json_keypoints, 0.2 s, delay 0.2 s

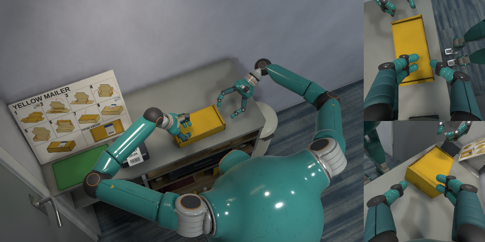R 451 -108 924, -26 84 -47, 76 48 44, 59, tips 0 -44 146, 12 32 147, -12 32 147. L 403 89 970, 0 -54 -84, -97 21 -14, 22, tips 0 19 145, 12 -19 146, -12 -20 146. Base. Camera -247 338 2332, 45 -16 -88, -39 -92 -4
{"right": {"points": [482.0, -209.8, 980.4, 420.7, -127.1, 907.2, 480.5, -89.7, 941.5], "thumb": [0.0, -43.9, 145.6], "index": [11.5, 31.5, 146.5], "middle": [-11.5, 31.9, 146.7]}, "left": {"points": [402.9, 154.2, 1070.8, 382.8, 93.6, 967.1, 423.3, 84.6, 972.9], "thumb": [0.0, 19.4, 144.7], "index": [11.5, -19.2, 145.9], "middle": [-11.5, -20.1, 145.9]}, "base": [0.0, 0.0, 0.000]}

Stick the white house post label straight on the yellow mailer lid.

{"right": {"points": [494.4, -203.5, 996.6, 440.2, -125.4, 919.4, 466.5, -95.1, 947.0], "thumb": [0.0, -26.2, 145.7], "index": [11.5, 19.5, 146.5], "middle": [-11.5, 19.8, 146.8]}, "left": {"points": [387.2, 209.8, 1059.2, 375.3, 130.7, 967.3, 412.7, 118.8, 982.3], "thumb": [0.0, 20.3, 145.6], "index": [11.5, -19.0, 146.4], "middle": [-11.5, -18.9, 146.3]}}
